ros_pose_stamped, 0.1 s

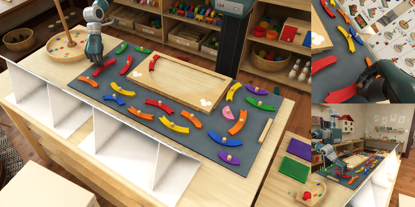R 566 -404 48, 0 0 -100, 87 50 0, 3, tips 12 37 125, 24 57 126, 6 53 124, -10 41 63, -22 40 56. Base. Camera 1186 395 780, -54 -42 -73, -57 82 -6
pose: {position: {x: 0.5661, y: -0.4038, z: 0.0480}, orientation: {x: 0.501, y: 0.865, z: -0.002, w: 0.000}}
gripper: {position: 0.0034}
thumb: {thumb_x: 0.0123, thumb_y: 0.0368, thumb_z: 0.1254}
index: {index_x: 0.0245, index_y: 0.0572, index_z: 0.1264}
middle: {middle_x: 0.0061, middle_y: 0.0532, middle_z: 0.1244}
ring: {ring_x: -0.0103, ring_y: 0.0407, ring_z: 0.0628}
little: {little_x: -0.0217, little_y: 0.0395, little_z: 0.0565}
base: {forward: 0.0000, left: 0.0000, turn_left: 0.000}

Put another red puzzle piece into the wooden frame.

pose: {position: {x: 0.5652, y: -0.3994, z: 0.0750}, orientation: {x: 0.492, y: 0.871, z: -0.001, w: 0.000}}
gripper: {position: 0.0000}
thumb: {thumb_x: 0.0152, thumb_y: 0.0440, thumb_z: 0.1236}
index: {index_x: 0.0231, index_y: 0.0520, index_z: 0.1249}
middle: {middle_x: 0.0061, middle_y: 0.0538, middle_z: 0.1247}
ring: {ring_x: -0.0100, ring_y: 0.0409, ring_z: 0.0632}
little: {little_x: -0.0214, little_y: 0.0395, little_z: 0.0563}
base: {forward: 0.0000, left: 0.0001, turn_left: 0.000}
